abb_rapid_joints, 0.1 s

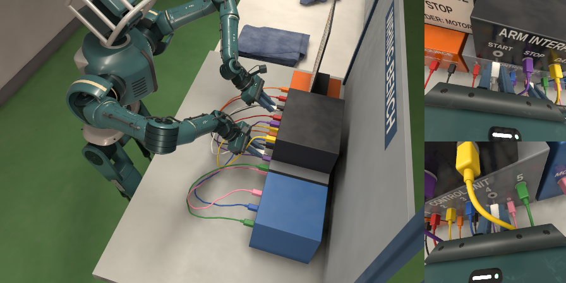R joints 107 22 -126 105 35 -54 -62, 580 -63 124, 78 12 -61, 1 -98 -18, 17. L joints 117 24 -120 107 52 -62 -82, 581 82 218, 79 0 -62, -1 -100 -1, 17. Torso joints 419. Base. Camera 643 -926 1166, -17 62 -76, 95 30 3
T_ROB_R: MoveAbsJ [106.7,22.3,-126.0,105.2,34.9,-53.9,-61.5], vmax, fine, tool0;
T_ROB_R: g_MoveTo 16.7;
T_ROB_L: MoveAbsJ [117.3,24.2,-120.3,106.8,52.5,-61.9,-82.2], vmax, fine, tool0;
T_ROB_L: g_MoveTo 16.8;
Set_torso [419.4];
Set_base [0.0,0.0,0.0];

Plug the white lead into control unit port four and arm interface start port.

T_ROB_R: MoveAbsJ [106.7,22.2,-126.0,105.0,35.0,-53.7,-61.6], vmax, fine, tool0;
T_ROB_R: g_MoveTo 0.0;
T_ROB_L: MoveAbsJ [117.3,24.1,-120.3,106.6,52.7,-61.9,-82.3], vmax, fine, tool0;
T_ROB_L: g_MoveTo 0.0;
Set_base [-0.1,0.0,0.0];
